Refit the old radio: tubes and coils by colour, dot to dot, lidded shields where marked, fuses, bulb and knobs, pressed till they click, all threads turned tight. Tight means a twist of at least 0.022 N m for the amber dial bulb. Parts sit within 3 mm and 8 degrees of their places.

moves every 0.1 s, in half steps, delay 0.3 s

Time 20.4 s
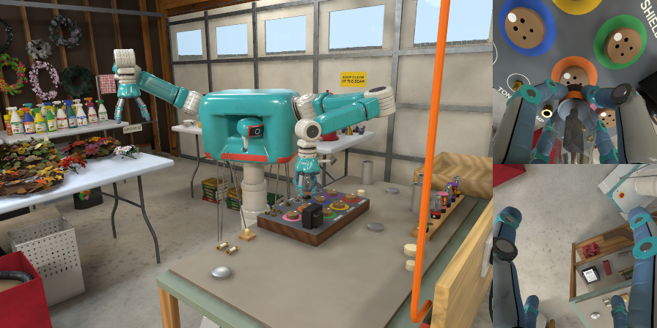C516 R386550587500600501592500462126t500427623i572500623m500572623r428500623e366510656 L542612536500600499580500440023t500517622i519500622m500481622r482500622e609540562

hold
L506500499502500501500
L508504498
L507504500
L504502500
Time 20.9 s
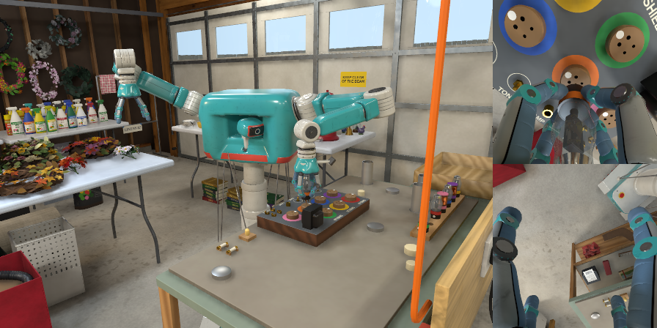C516 R386550587500600501592500462126t500427623i572500623m500572623r428500623e366510656 L542612537500600500580500439023t500518622i519500622m500481622r482500622e608540561

L502502501
L499504502
L499506502
L500508500
L502508501
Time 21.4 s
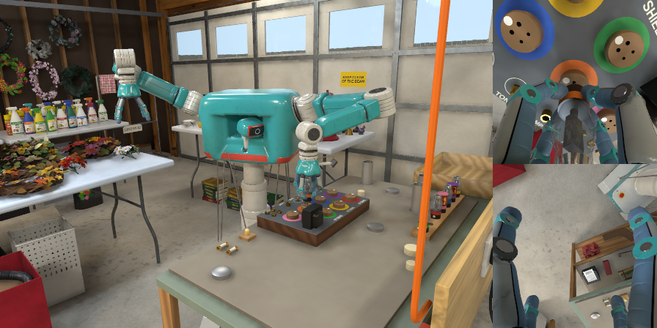C516 R386550587500600501592500462126t500427623i572500623m500572623r428500623e366510656 L543613536499600500580501439023t500518622i519500622m500481622r482500622e609541562

L501508503
hold
hold
R501496503
hold
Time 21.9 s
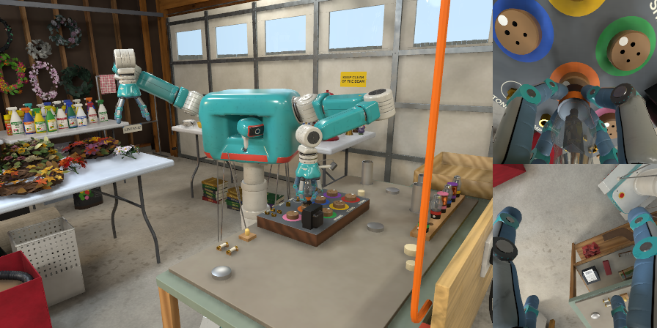C516 R386550587500600501592500462126t500427623i572500623m500572623r428500623e366510656 L543616536499600501580501439023t500517622i519500622m500481622r482500622e608542561

L500498500
L500506500e495498497
L502516501
L502520501
L502526501
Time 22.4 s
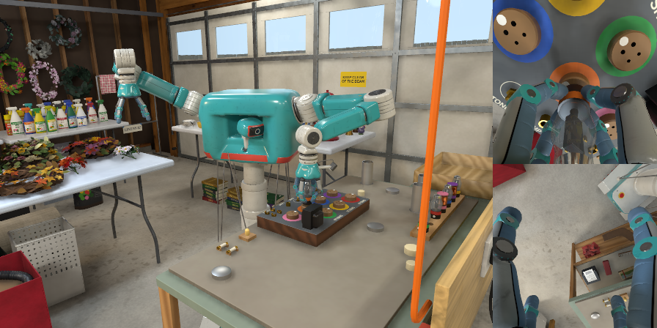C516 R386550587500600501592500462126t500427623i572500623m500572623r428500623e366509656 L543617536499600500580501439023t500517622i519500622m500481622r482500622e608542561

L502532501
L502532501
L502522501
L502512501
L502502501
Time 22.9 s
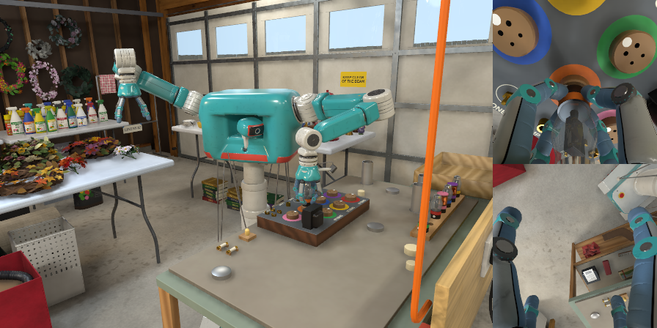C516 R386550588500600500592500462126t500427623i572500623m500572623r428500623e366509656 L543618536499600499580500439023t500517621i519500621m500481622r482500621e608542561

L502492501
L502492501
L502492501
hold
hold
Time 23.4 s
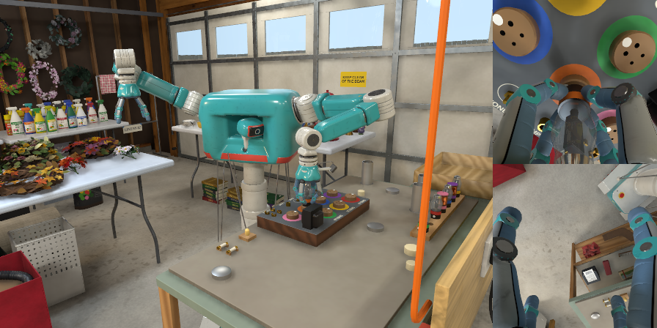C516 R386550587500600501592500462126t500427623i572500623m500572623r428500623e366510656 L543618536500600501580501439023t500518621i518500622m500481622r482500621e608542561

L502494501t500481490i473500484m500528484r527500484
Lt500501500i499500500m500501500r501500500
L502496501t500501500i501500500m500499500r499500500
Lt500502499i502500499m500498499r498500499
Lt500503499i502500499m500498499r498500499
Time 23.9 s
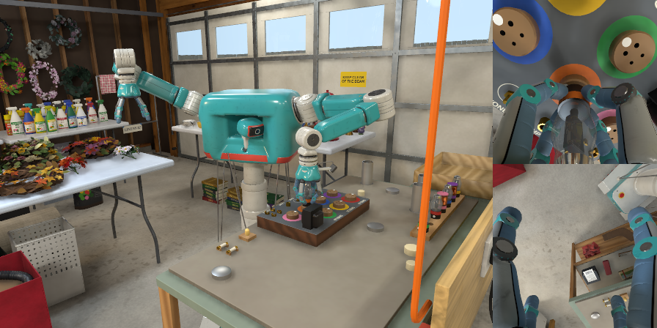C516 R386550587500600501592500462126t500427623i572500623m500572623r428500623e366509656 L543618536499600500580501439024t500518622i519500622m500480623r481500622e608542561

L502494501t500508500i508500500m500493500r492500500
L502476501t500512501i513500501m500486500r487500501
L499452502t500510501i511500501m500489500
L498420503t500507501
L502392501500504500500m500498500
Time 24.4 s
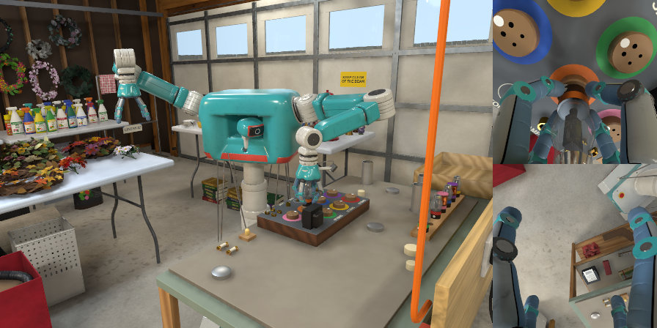C516 R386550587500600501592500462126t500427623i572500623m500572623r428500623e366509656 L543617536500600500580501440038t500525622i525500622m500474623r475500622e608542561

L517380496500518500500
L534386491500536500500
L558424480500564500500
L579468469498590499500
L590502467498602499500
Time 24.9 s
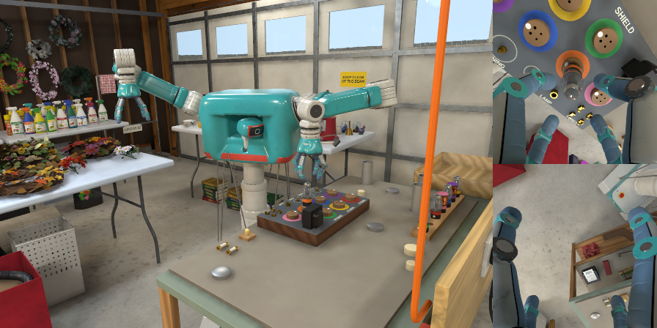C516 R386550587500600501592500462126t500427623i572500623m500572623r428500623e366509656 L545592535499600500574500433056t500534623i534500623m500465623r466500623e611534565

L591516465498604499500
L588520466498604499500
L588520466498604499500
L591520465498606499500
L591520465498606499500
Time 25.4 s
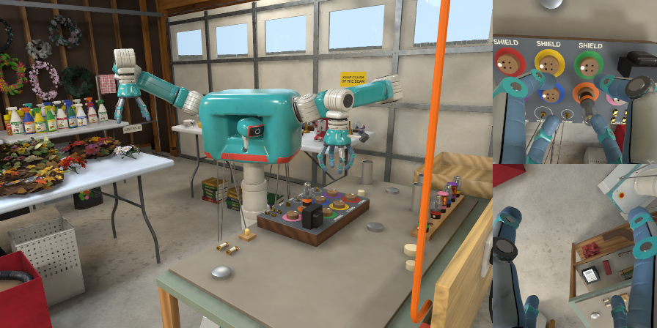C516 R386550587500600501592500462126t500427623i572500623m500572623r428500623e366509656 L567588527499600500499500400056t500534623i534500623m500465623r466500623e619531575

L588520466498604499500
L590520467498604499500e505498508
L590520467498604499500
L588518466497604498500
L585522467498604499500
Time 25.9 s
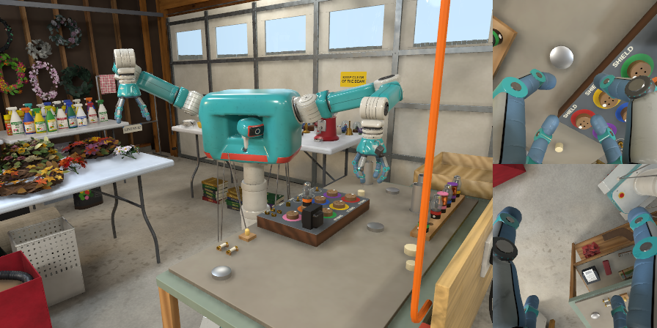C516 R386550587500600501592500462126t500427623i572500623m500572623r428500623e366509656 L590594517499600501418500443056t500534623i534500623m500465623r466500623e623531581

L584520468498602499500
L584522468498600499500
L581526469498598499500
L564530477499576497500
L540528485499548497500
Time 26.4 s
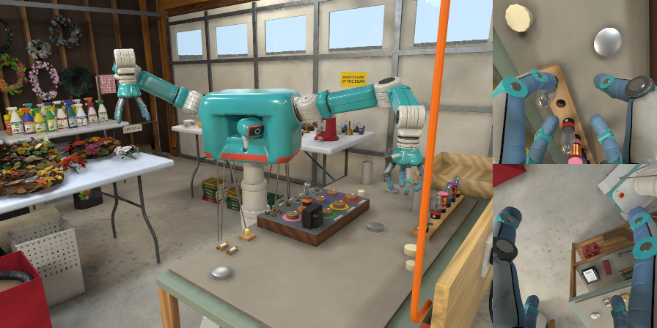C516 R386550587500600501592500462126t500427623i572500623m500572623r428500623e366509656 L614600508499600500405499532056t500534623i534500623m500465623r466500623e623534579

L519516493498524499500
hold
L501498503
L501498503
Lt500497500i497500500m500502500r503500500
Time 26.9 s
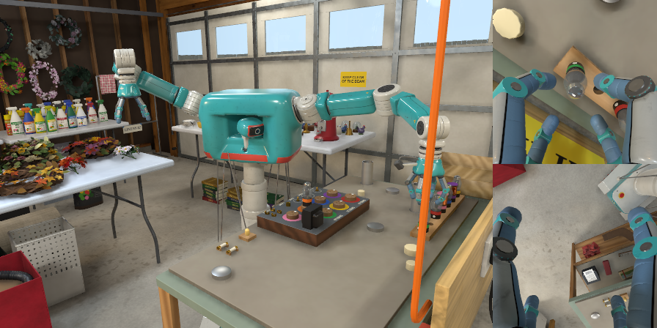C516 R386550587500600501592500462126t500427623i572500623m500572623r428500623e366509656 L626607503500600500432500573056t500534623i534500623m500465623r466500623e621540574

L500508500500502500500t500495500i495500500m500504500r505500500
L500522500t500495500
L502542501500504500500t500495500i495500500m500504500r504500500
L502558501500506500500t500495500i495500500m500504500r504500500
L500568500500506500500t500495500i495500500m500504500r504500500e491526485
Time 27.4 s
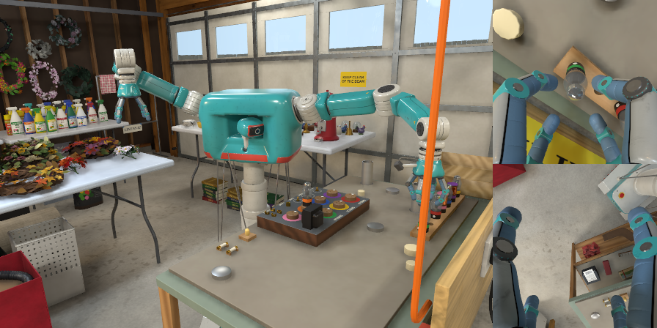C516 R386550587500600501592500462126t500427623i572500623m500572623r428500623e366509656 L626609503500600500433500574050t500531623i531500623m500468623r469500623e621540574

L503566499500506500500t500495500i495500500m500504500r504500500e487524483
L501550498500506500500t500495500i495500500m500504500r504500500e491526487
L502534501498504499500t500495500i495500500m500504500r504500500e497520493
L501518503t500495500i495500500m500504500r504500500
Lt500501500i495500500m500504500r505500500
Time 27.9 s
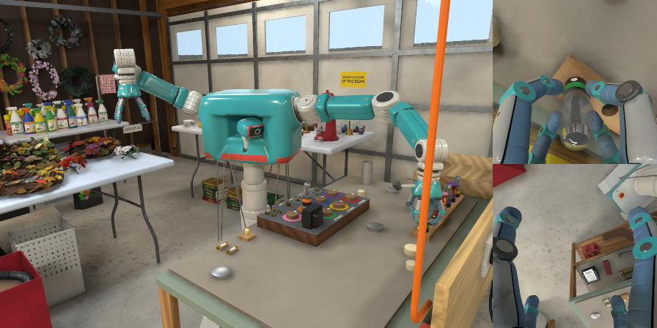C516 R386550587500600501592500462126t500427623i572500623m500572623r428500623e366510656 L626625503500600500436500577037t500523623i524500623m500473623r474500623e619546571

Lt500502500i495500500m500504500r505500500
Lt500499500i499500500m500499500r501500500
Lt500485493i481500489m500518491r519500490
L502484501t500472483i464500472m500535476r536500474
L502464501t500466472i456500455m500544459r545500456
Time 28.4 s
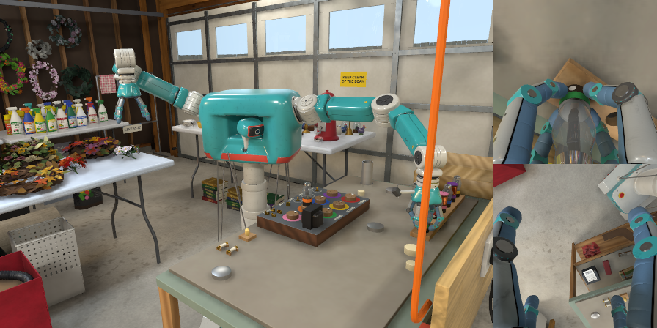C516 R386550587500600501592500462126t500427623i572500623m500572623r428500623e366510656 L626628503500600500437500578030t500521623i519500624m500477623r478500624e619549570

L491454504500484500500t500468474i457500458m500543461r544500458
L475458510500458500500t500469475i458500459
L458466514502432501500
L447474516501414503500i459500460
L440478519499402502500
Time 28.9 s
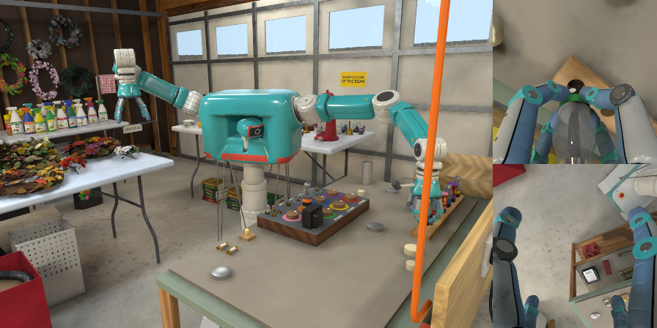C516 R386550587500600501592500462126t500427623i572500623m500572623r428500623e366510656 L625622503500600500431500572023t500516621i516500621m500479621r480500622e619546572

L438482520500398500500
L438484520502398501500
L438486520501398503500
L439486521499398502500
L439488521500396500500
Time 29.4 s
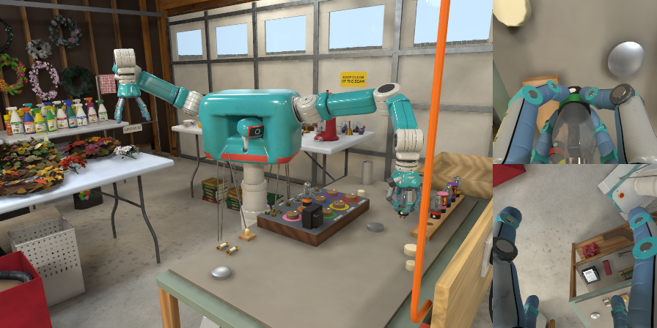C516 R386550587500600501592500462126t500427623i572500623m500572623r428500623e366510656 L610616508500600500400500498023t500516621i516500621m500479621r480500622e622539575

L443488518502404501500e493488493
L450490516501418503500
L453490515501422503500
L452492517502418501500
L447490516500410500500i459499461m499543461r544499458
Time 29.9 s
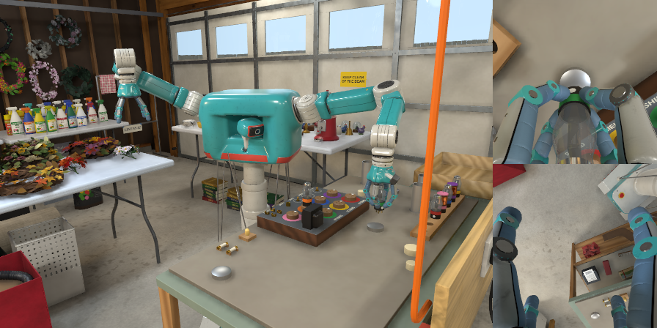C516 R386550587500600501592500462126t500427623i572500623m500572623r428500623e366510656 L594613513500600500439500420023t500516621i516500621m500479621r480500622e621536576

L442490517500404500500
L438490520502400501500
L438490520502398501500
L438492520500396500500
L439492521500396500500i459499461m499543460r544499458
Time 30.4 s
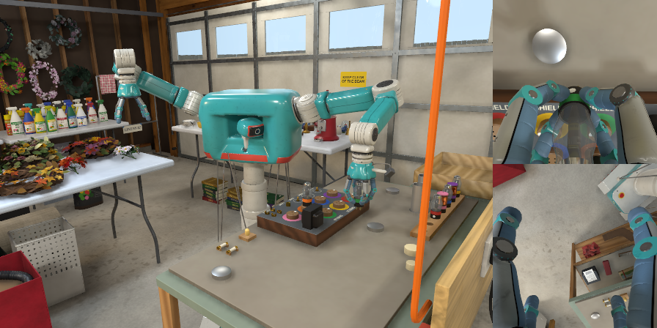C516 R386550587500600501592500462126t500427623i572500623m500572623r428500623e366509656 L579612517500600500516500401023t500516621i516500621m500479621r480500622e620536574

L440494519501400503500i459499461m499543460r544499458e479500477
L440496519501402503500i459499461m499543460r544499457e477500476
L452502517502416501500i459499461m499543460r544499457e481500481
L466508512500440500500i459499461m499543460r544499457e483508482
L481508507500466500500i459498461m499543460r544499458e490508489
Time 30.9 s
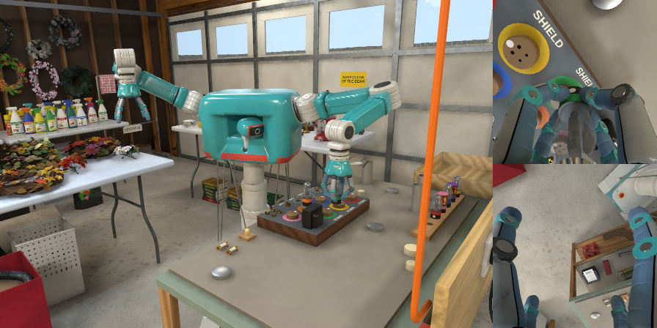C516 R386550587500600501592500462126t500427623i572500623m500572623r428500623e366509656 L563610522500600500589500454023t500516621i516500621m500479621r480500622e616536569

L492502505500486500500i459498461m499543460r544499457
Li459498461m499543460r544498457
Li459498461m499543460r544498457
Lt500470476i459498461m499543460r544498457
L504498500498500503500i459498461m499543460r544498457
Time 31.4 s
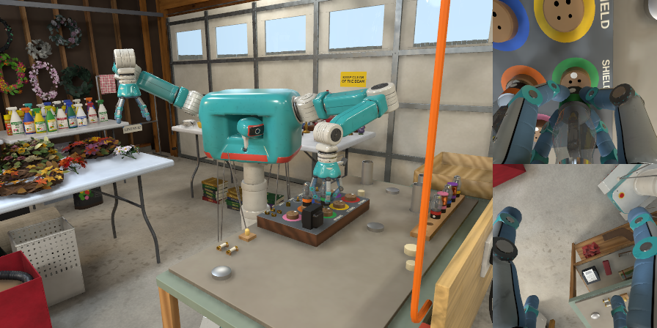C516 R386550587500600501592500462126t500427623i572500623m500572623r428500623e366509656 L556612524500600500600500491023t500516621i516500621m500479621r480500622e612537565

L510502504497502505500i459498461m499543459r544498457
L508502505497504505500i459498461m499543459r544498457
L505502503i459498462m499543460r544498457
L502504501i459498462m499543460r544498457
L500508500i459498462m499543459r544498457
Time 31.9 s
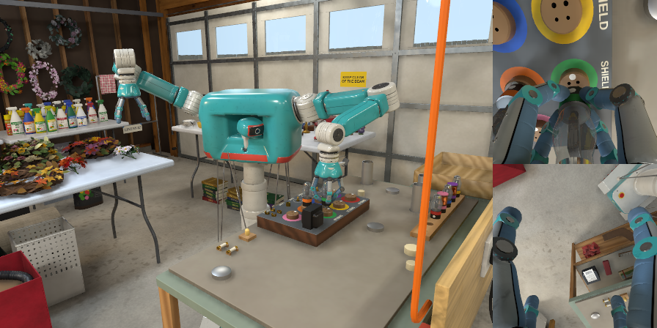C516 R386550587500600501592500462126t500427623i572500623m500572623r428500623e366509656 L557613524498600499599502490023t500516621i516500621m500479621r480500622e613537566

L499510502i459498462m499544459r544498457
L501510503i459498462m499544459r544498457
L502506501i459498462m499544459r544498456
Li459498462m499544459r544498456
Li459498462m499544459r544498456
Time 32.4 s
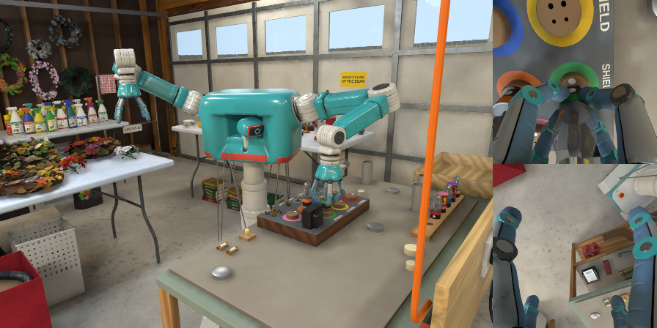C516 R386550587500600501592500462126t500427623i572500623m500572623r428500623e366509656 L557615524497600498599503489023t500516621i516500621m500479621r480500622e614538567

Li459498462m499544459r544498456
Li459498462m499544458r544498456
L499504502i459498462m499544458r544498456
L501514503i459498462m499544458r544498456
L502520501i459498462m499544458r544498456
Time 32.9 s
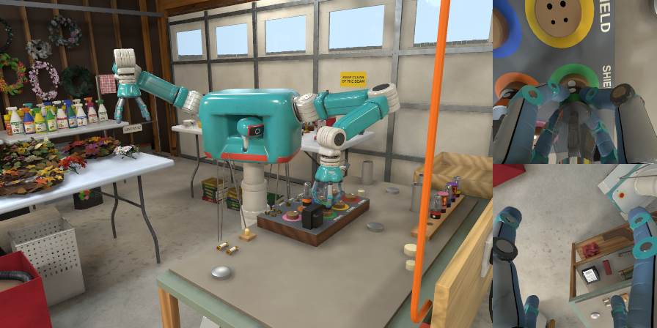C516 R386550587500600501592500462126t500427623i572500623m500572623r428500623e366509656 L557616524497600498599503489023t500516621i516500621m500479621r480500622e614538567

L500522500i459498462m499544458r544498456
L502526501t499470477i459498463m499544459r544498457
L502532501t500469475i458500459m500543462r543500460
L502526501
L502514501
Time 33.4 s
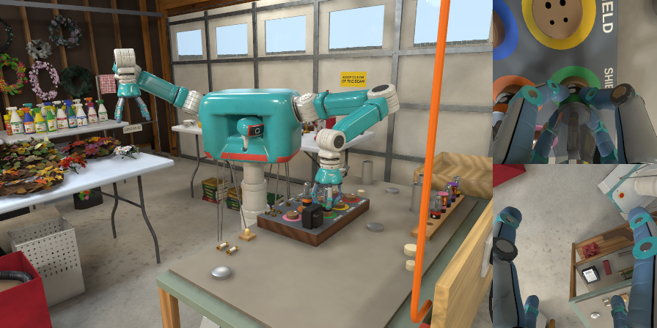C516 R386550588500600500592500462126t500427623i572500623m500572623r428500623e366509656 L557618524497600497599503489023t500516621i516500621m500479621r480500622e613539566

L502504501
L502494501
L502490501
L502490501
hold
